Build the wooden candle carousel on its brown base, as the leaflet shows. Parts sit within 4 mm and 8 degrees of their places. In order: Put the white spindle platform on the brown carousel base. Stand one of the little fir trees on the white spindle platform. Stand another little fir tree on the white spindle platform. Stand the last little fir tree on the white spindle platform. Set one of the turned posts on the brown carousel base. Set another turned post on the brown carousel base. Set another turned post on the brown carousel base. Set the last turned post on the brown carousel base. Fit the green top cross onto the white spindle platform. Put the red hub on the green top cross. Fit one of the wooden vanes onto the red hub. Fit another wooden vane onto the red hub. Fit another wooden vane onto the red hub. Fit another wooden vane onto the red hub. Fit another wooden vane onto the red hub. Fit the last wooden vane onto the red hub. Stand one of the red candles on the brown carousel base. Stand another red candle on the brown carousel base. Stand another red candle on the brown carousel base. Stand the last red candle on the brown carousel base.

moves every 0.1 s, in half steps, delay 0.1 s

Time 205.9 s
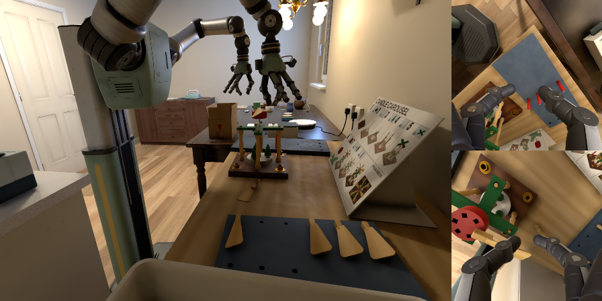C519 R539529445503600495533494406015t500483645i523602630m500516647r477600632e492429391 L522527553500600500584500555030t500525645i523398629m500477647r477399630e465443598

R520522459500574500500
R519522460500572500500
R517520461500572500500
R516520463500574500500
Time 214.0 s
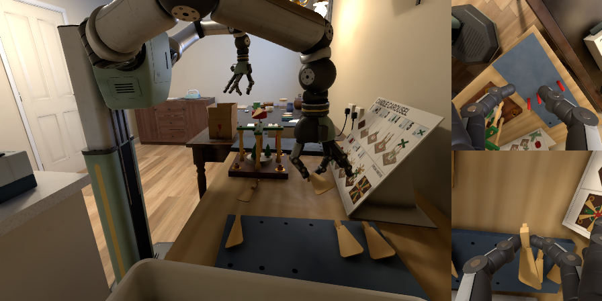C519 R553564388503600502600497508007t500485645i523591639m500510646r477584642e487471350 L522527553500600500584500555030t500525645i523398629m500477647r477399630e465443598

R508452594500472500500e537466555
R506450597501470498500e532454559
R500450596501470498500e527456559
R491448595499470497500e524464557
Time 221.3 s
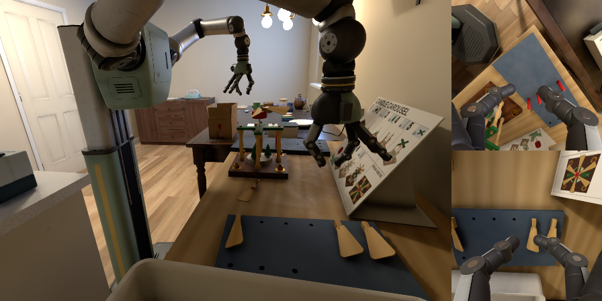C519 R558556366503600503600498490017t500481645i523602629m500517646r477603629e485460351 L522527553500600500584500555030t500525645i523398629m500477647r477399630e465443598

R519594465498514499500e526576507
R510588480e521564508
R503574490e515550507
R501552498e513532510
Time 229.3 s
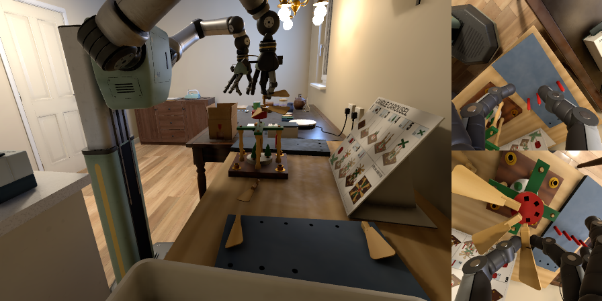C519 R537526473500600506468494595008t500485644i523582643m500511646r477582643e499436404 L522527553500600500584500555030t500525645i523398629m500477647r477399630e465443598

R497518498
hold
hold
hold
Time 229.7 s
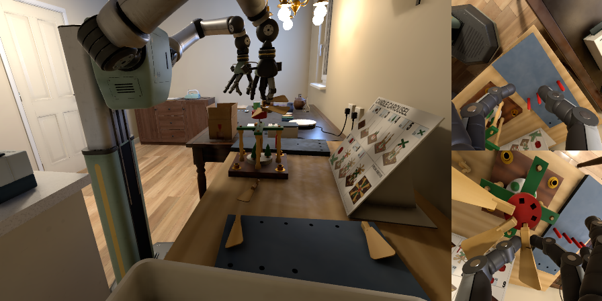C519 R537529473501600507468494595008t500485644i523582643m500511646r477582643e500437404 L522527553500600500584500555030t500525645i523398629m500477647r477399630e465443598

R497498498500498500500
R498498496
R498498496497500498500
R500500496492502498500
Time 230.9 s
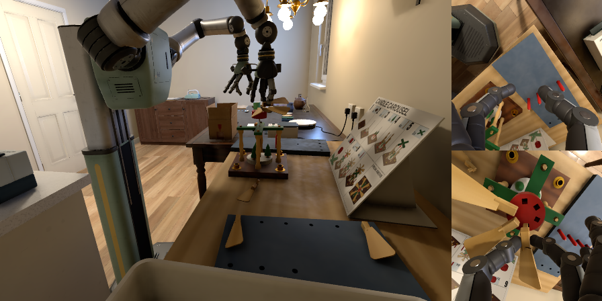C519 R537531473502600501468499595008t500485644i523582643m500511646r477582643e500437407 L522527553500600500584500555030t500525645i523398629m500477647r477399630e465443598

hold
hold
hold
hold
R496500495
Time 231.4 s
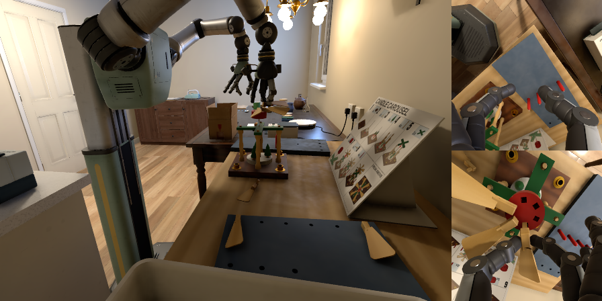C519 R537532473502600501468499595008t500485644i523582643m500511646r477582643e500437407 L522527553500600500584500555030t500525645i523398629m500477647r477399630e465443598

hold
R496500495
Re497496505
hold
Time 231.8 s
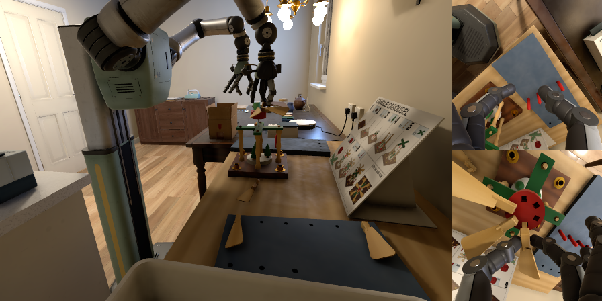C519 R537532472502600502468499595008t500485644i523582643m500511646r477582643e500437407 L522527553500600500584500555030t500525645i523398629m500477647r477399630e465443598

hold
hold
hold
R497496498503500495500
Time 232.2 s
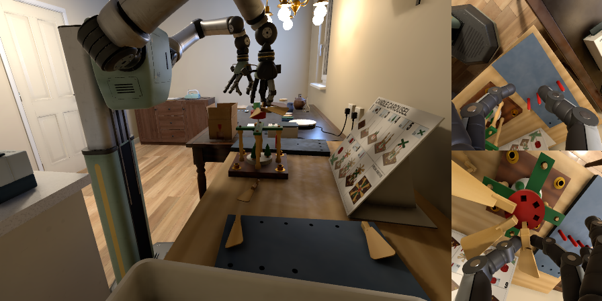C519 R537532472502600501468499595008t500485644i523582643m500511646r477582643e500436407 L522527553500600500584500555030t500525645i523398629m500477647r477399630e465443598

R493492496507502488500
R492492493510502483500
R492494493514502478500
R491496495514502481500
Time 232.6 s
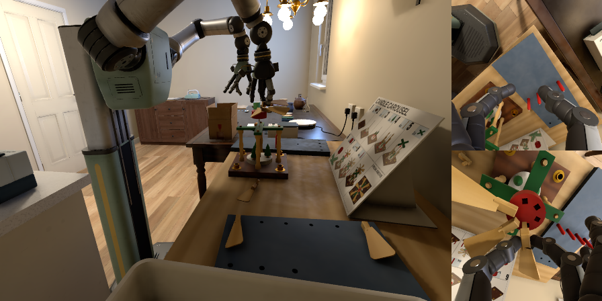C519 R536531472514599509469496595008t500485644i523582643m500511646r477582643e498436398 L522527553500600500584500555030t500525645i523398629m500477647r477399630e465443598

R493496496510502487500
hold
R497498501501500498500
hold
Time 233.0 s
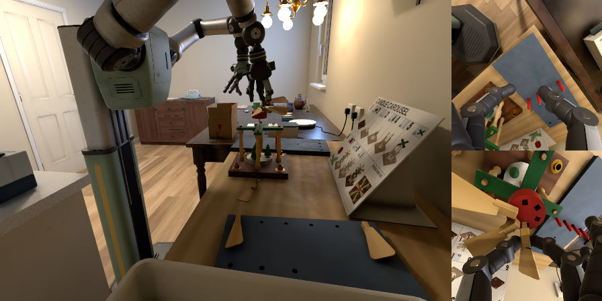C519 R536530472520597513469494595008t500485644i523582643m500511646r477582643e498436394 L522527553500600500584500555030t500525645i523398629m500477647r477399630e465443598

hold
R503496499499500502500
R506494501499500506500
R503496502
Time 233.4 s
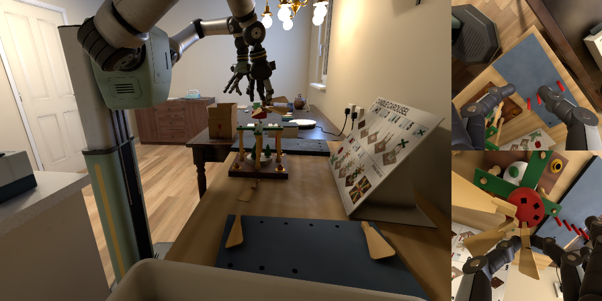C519 R537530472518598512469494595008t500485644i523582643m500511646r477582643e498436396 L522527553500600500584500555030t500525645i523398629m500477647r477399630e465443598

hold
R498498499
hold
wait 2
R498502499
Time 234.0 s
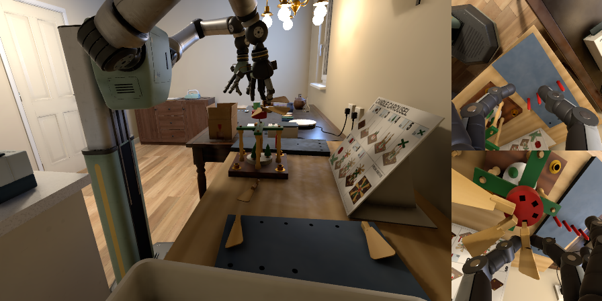C519 R537530473517598512469494595008t500485644i523582643m500511646r477582643e498436396 L522527553500600500584500555030t500525645i523398629m500477647r477399630e465443598

R498504499
R498504499
R498504499
R497506498
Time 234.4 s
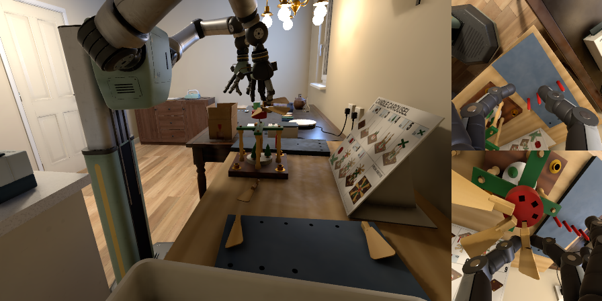C519 R537531473517598512469494595008t500485644i523582643m500511646r477582643e499437396 L522527553500600500584500555030t500525645i523398629m500477647r477399630e465443598

R497508498
hold
hold
hold
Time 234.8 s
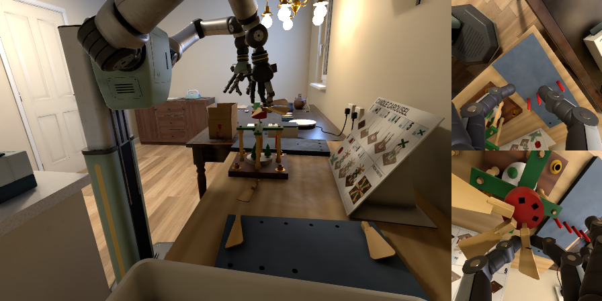C519 R537532473517598512469494595008t500485644i523582643m500511646r477582643e499437396 L522527553500600500584500555030t500525645i523398629m500477647r477399630e465443598

R497510498500498500500
R497518498500496500500
R497514498500496500500
hold
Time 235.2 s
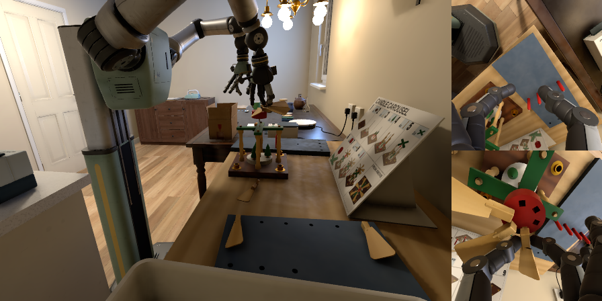C519 R537535473517598513467494594008t500485644i523582643m500511646r477582643e500439397 L522527553500600500584500555030t500525645i523398629m500477647r477399630e465443598

hold
R497498498
Rm500495498
Rt500501500m500498500
R499500497t500499500m500501500
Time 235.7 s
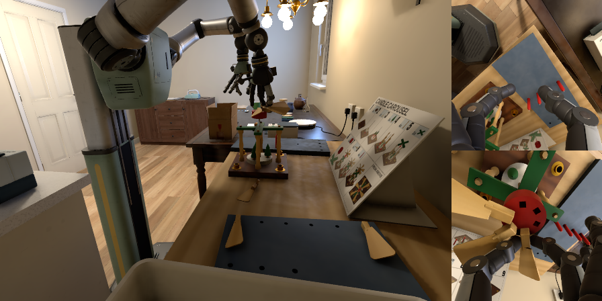C519 R537535473517598513467494594008t500485644i523582643m500511646r477582643e500439396 L522527553500600500584500555030t500525645i523398629m500477647r477399630e465443598

hold
R497500498t500499500
Rt500498500m500501500
R497498498t500496500m500503500
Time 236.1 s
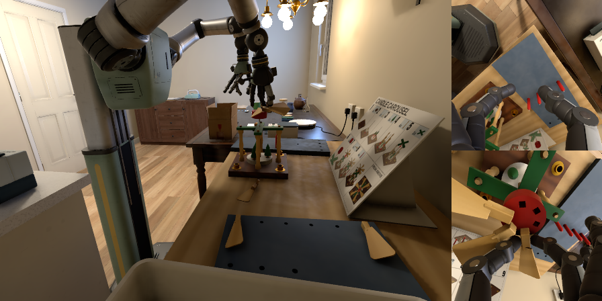C519 R537535473517598513467494594010t500484645i523582643m500512647r477582643e500439396 L522527553500600500584500555030t500525645i523398629m500477647r477399630e465443598

R498494499
R498486499t500496500
R497468498t500499500
R497452493i500509495m500502500r500509495e485474498
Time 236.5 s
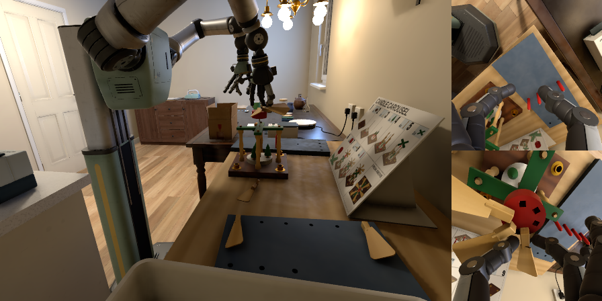C519 R537533473517598513467494594017t500480645i523582643m500515647r477582643e499438396 L522527553500600500584500555030t500525645i523398629m500477647r477399630e465443598

R499456483499506502500t500502500i500512493m500502500r500513492e484476495
R501468468499516506500i500513492m500502500r500513491e488486488
R502486443497528512500t500501500i500511493r500511492
R507500420497538517500i500509494r500509493
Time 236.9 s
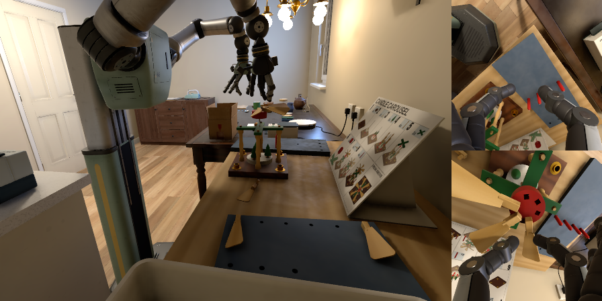C519 R537525468515598510475494597018t500481645i523594636m500517647r477594636e496434393 L522527553500600500584500555030t500525645i523398629m500477647r477399630e465443598

R509510405499542518500i500507495
R509514400500544516500r500503497
R509516400499546513500i500502498e490516447
R509516400498546511500e486516447
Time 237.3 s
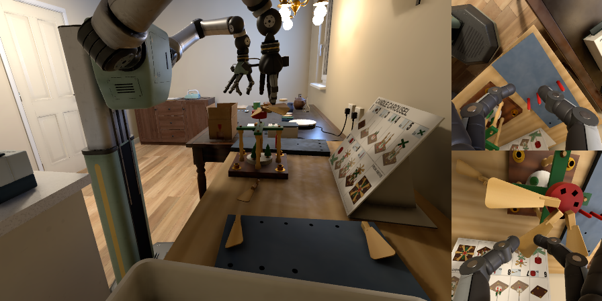C519 R540528448505600506508494599018t500481645i523601630m500517647r477601630e494438380 L522527553500600500584500555030t500525645i523398629m500477647r477399630e465443598

R510518399500544507500r500503497e484520441
R511520397500542504500e483524440
R514522396499544502500e480524444
R514524396499544502500e478526447
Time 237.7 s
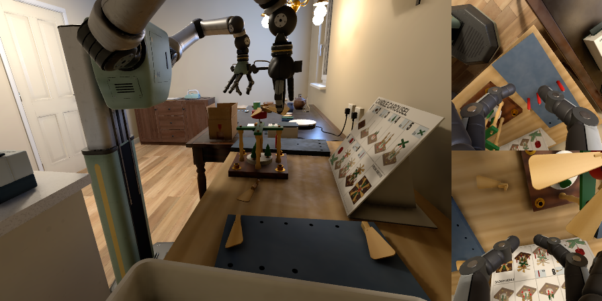C519 R543532426502600505541495591018t500481645i523602629m500517647r477600632e490443367 L522527553500600500584500555030t500525645i523398629m500477647r477399630e465443598

R514524396501544503500e478526452
R515526399501544503500e480528455
R516530400501544503500e484530460
R517534403501544503500e487530467
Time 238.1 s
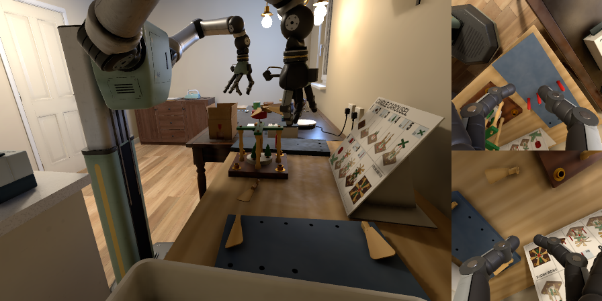C519 R547537403502600505569495572018t500481645i523602629m500517647r477600631e485449356 L522526553500600500584500555030t500525645i523398629m500477647r477399630e465443598

R520538402501546503500e489532472
R522540406500546500500e493532477
R519542406500544500500e495532481
R517542407502544501500e496532484
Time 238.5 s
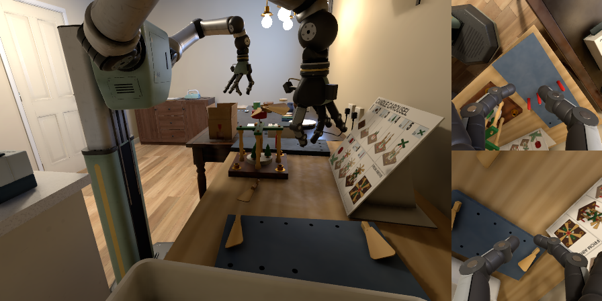C519 R552546382502600505590496544018t500481645i523602629m500517647r477600631e482456350 L522526553500600500584500555030t500525645i523398629m500477647r477399630e465443598

R517544407502544501500e500532488
R520546409502544501500
R534552425502542501500
R550560444500540500500
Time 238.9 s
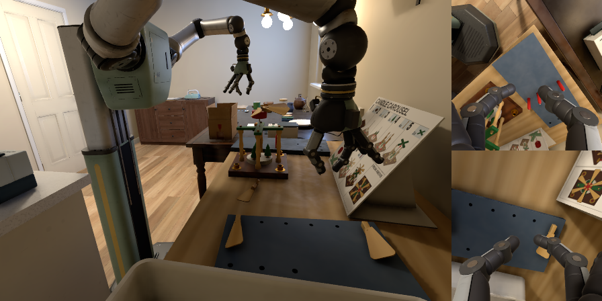C519 R556555364502600506599497516018t500481645i523602629m500517647r477600631e482461348 L522526553500600500584500555030t500525645i523398629m500477647r477399630e465443598

R564564471496532500500e564566553
R570564496493524500500e575566573
R560560509493516500500
R548550513494510499500
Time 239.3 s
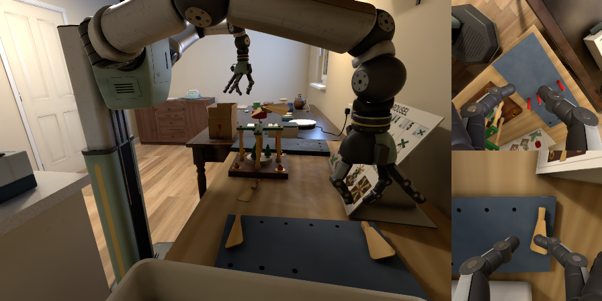C519 R571572357502600504599498489018t500481645i523602629m500517647r477600631e499477364 L523527553500600500584500555030t500525645i523398629m500477647r477399630e465443598

R524538510
R507528504
R498514499
hold
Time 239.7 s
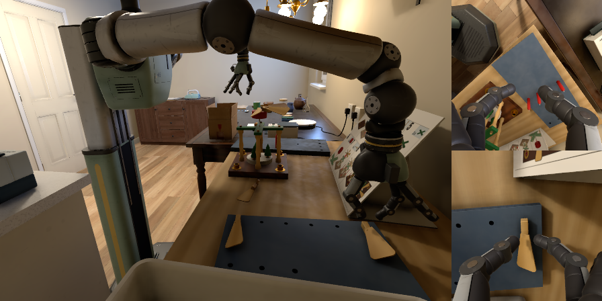C519 R576580359503600502599498486018t500481645i523602629m500517647r477600631e502483370 L522527553500600500584500555030t500525645i523398629m500477647r477399630e465443598

hold
hold
hold
hold
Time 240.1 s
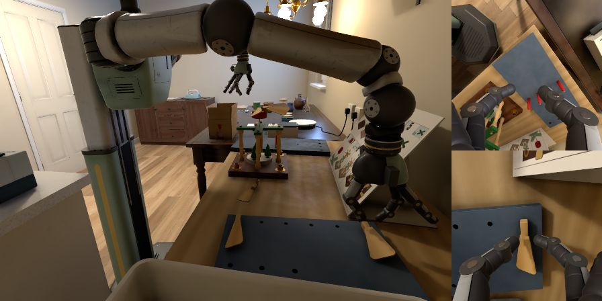C519 R576580359503600502599497486018t500481645i523602629m500517647r477600631e502483370 L522527553500600500584500555030t500525645i523398629m500477647r477399630e465443598

R495496504
hold
hold
hold
R495506501502504501500t500499500m500501500
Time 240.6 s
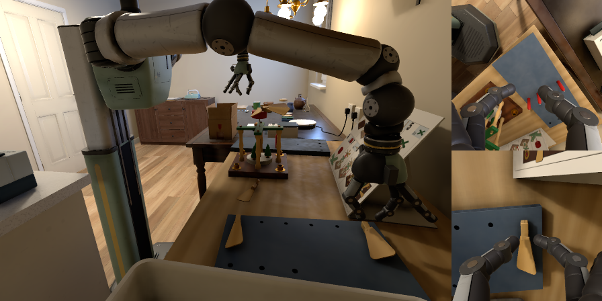C519 R576580359503600502599497486018t500481645i523602629m500517647r477600631e502483370 L522527553500600500584500555030t500525645i523398629m500477647r477399630e465443598

R495516501502508504500
R495522501502508504500
R496524500m500501500
R496522500502502501500
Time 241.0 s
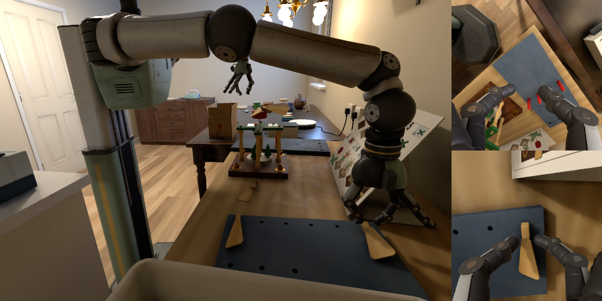C519 R575584359501600504598500481019t500480645i523602629m500518647r477600631e504488374 L522527553500600500584500555030t500525645i523398629m500477647r477399630e465443598

R495516501
R495508501
hold
hold
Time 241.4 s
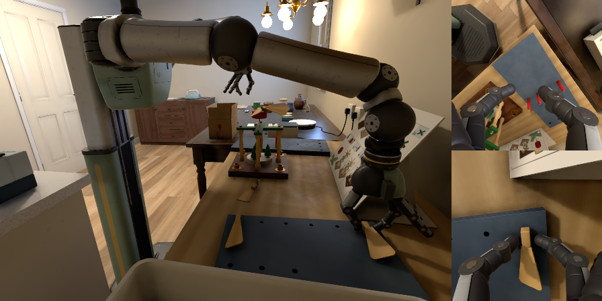C519 R575587359500600504598501481020t500480645i523602629m500518647r477600631e505490376 L522527553500600500584500555030t500525645i523398629m500477647r477399630e465443598

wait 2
Rt500503500m500496500r500503498
Rt500505500m500494500
hold
Rt500505500m500494499
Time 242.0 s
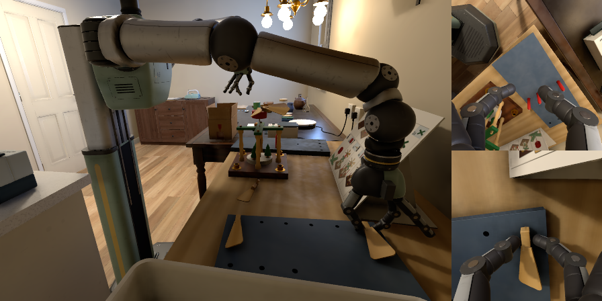C519 R575587359500600504598500481012t500484645i523602629m500514647r477602630e505490376 L522527553500600500584500555030t500525645i523398629m500477647r477399630e465443598

Rt500505500m500494500
Rt500502500m500497500
Rt500502499i500499501m500495498r500499501
Rt500505498i500494505m500491496r500494505
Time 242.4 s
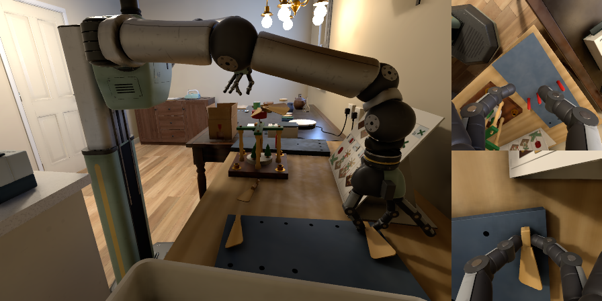C519 R575587359500600504598500481009t500485645i523602629m500512647r477602629e505490376 L522527553500600500584500555030t500525645i523398629m500477647r477399630e465443598

R496492500
R495482501t500507498i500494505m500491497r500494505
R495470501i500494505r500494505
R495466501i500494505r500494505
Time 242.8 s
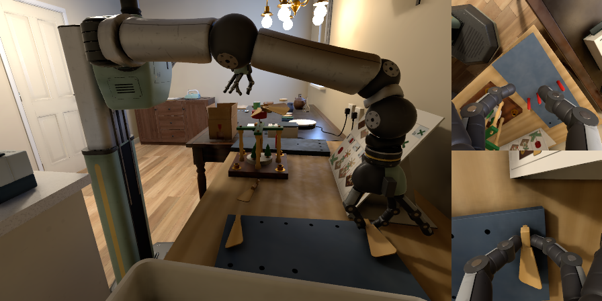C519 R575584359500600504598500481007t500486645i523596635m500511647r477596635e504487374 L522527553500600500584500555030t500525645i523398629m500477647r477399630e465443598

R490460501i500493505m500490496r500493505
R479452499499498502500t500505498i500497502r500496503
R463442496497494501500
R442430495496488500500i500499500r500499501e447430421
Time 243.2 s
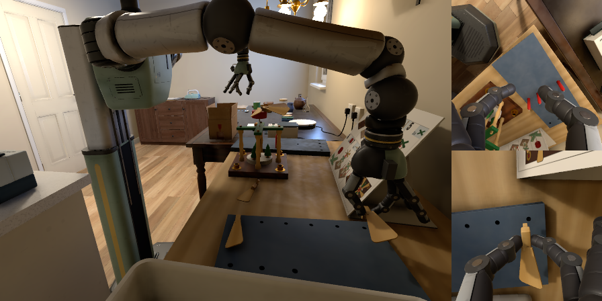C519 R572574359500600503599500483007t500486645i523590639m500511647r477591639e500478366 L523527553500600500584500555030t500525645i523398629m500477647r477399630e465443598

R429422501496480500500i500498501r500501499
R424420517497472501500i500497502
R436428540499462502500i500496503r500501499
R452438567500450500500
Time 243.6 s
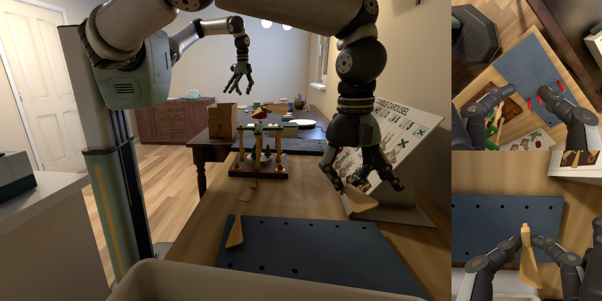C519 R558557361501600500600499504007t500486645i523588640m500511647r477588641e485465350 L522526553500600500584500555030t500525645i523398629m500477647r477399630e465443598

R466446587500440500500i500499500
R472454596502438501500i500502499e504462516
R476456600503438502500e512460526
R476456600502440501500i500499500e513454533
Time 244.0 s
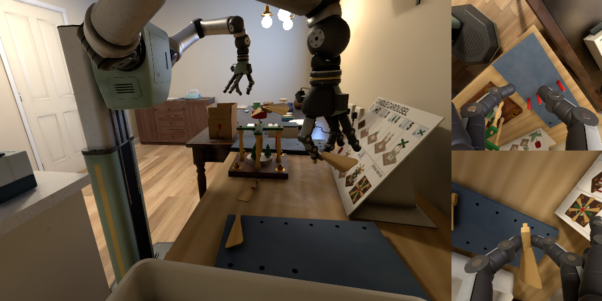C519 R551546381501600501588498548007t500486645i523589640m500511647r477587641e484456351 L522527553500600500584500555030t500525645i523398629m500477647r477399630e465443598

R474456597502440501500i500502499e513454536
R472456596502440501500e513460536
R471458597503438499500i500500499e517466538
R473462598502436501500i500501499e519470542
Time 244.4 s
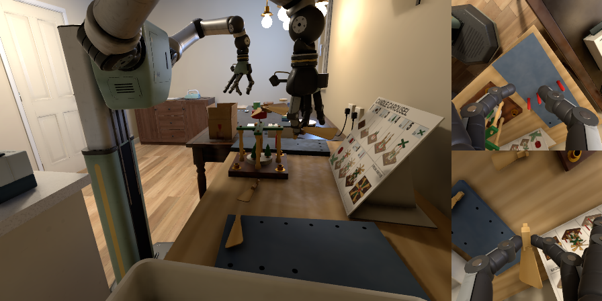C519 R546537402500600502557498582007t500486645i523589640m500511647r477587641e486447358 L522527553500600500584500555030t500525645i523398629m500477647r477399630e465443598

R475462599502434501500e521470550
R477466599502434501500e522470556
R479464600502434501500e521468562
R478464601502434501500e522468567
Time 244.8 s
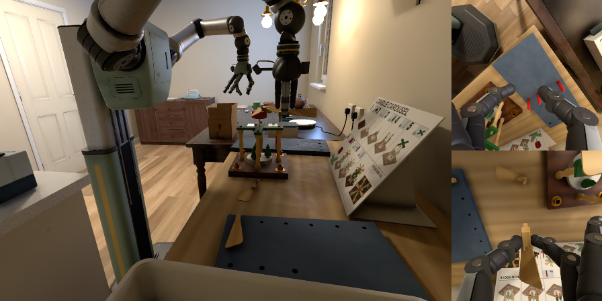C519 R541530424498600502510498599007t500486645i523586642m500511647r477587641e490440370 L522527553500600500584500555030t500525645i523398629m500477647r477399630e465443598

R479466600502436501500e519470572
R484466600503436499500e518470579
R485470598503436499500
R484476596501432498500
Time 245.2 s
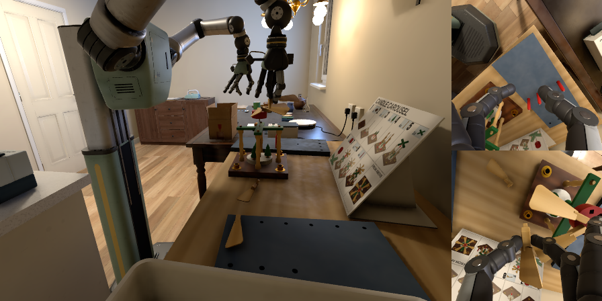C519 R537523447496600502462497592007t500486645i523586642m500511647r477587641e494433386 L522527553500600500584500555030t500525645i523398629m500477647r477399630e465443598

R483484590502430497500
R484492584504430498500
R485502575504430498500
R485508571504430498500
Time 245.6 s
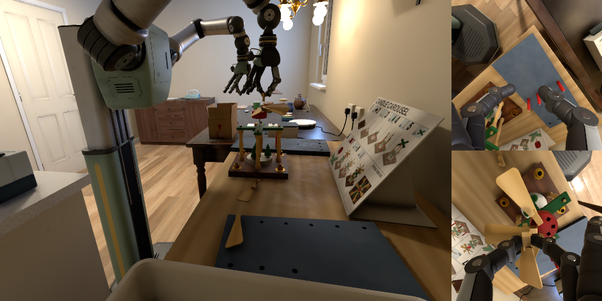C519 R534521466497600501420497559007t500486645i523586642m500511647r477587641e495430402 L522527553500600500584500555030t500525645i523398629m500477647r477399630e465443598

R485514563504436498500
R488518551503448499500
R490524532503464499500
R494528513503482499500
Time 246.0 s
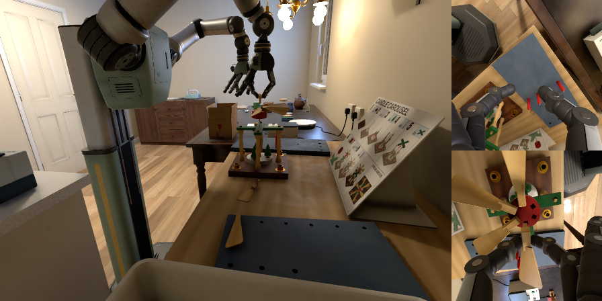C519 R532526478496600502403496523007t500486645i523586642m500511647r477587641e496431412 L522527553500600500584500555030t500525645i523398629m500477647r477399630e465443598

R497522501
R498510496
hold
hold
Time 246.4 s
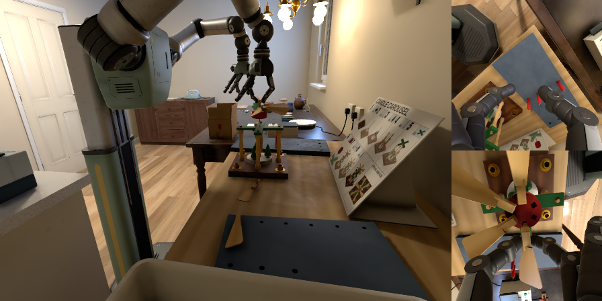C519 R532529478496600502402496521007t500486645i523586642m500511647r477587641e497433412 L522527553500600500584500555030t500525645i523398629m500477647r477399630e465442598

hold
hold
hold
R500500496
R500500493
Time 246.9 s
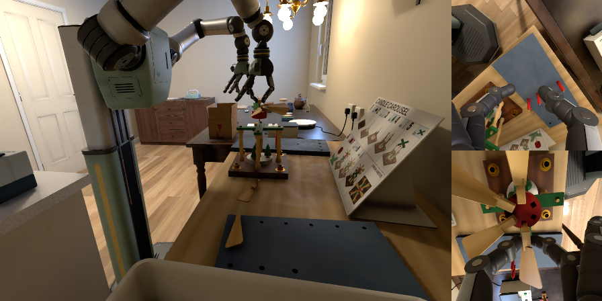C519 R532529478496600502402496521007t500486645i523586642m500511647r477587641e498433412 L522527553500600500584500555030t500525645i523398629m500477647r477399630e465443598

hold
hold
hold
R497500501
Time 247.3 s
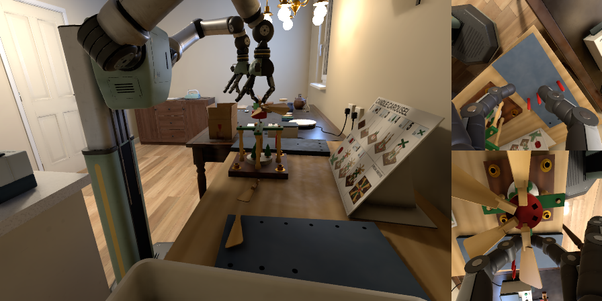C519 R532529478496600502402496521007t500486645i523586642m500511647r477587641e498433411 L522527553500600500584500555030t500525645i523398629m500477647r477399630e465443598

R499504502500502500500
R498506499
R499506497
R498506496
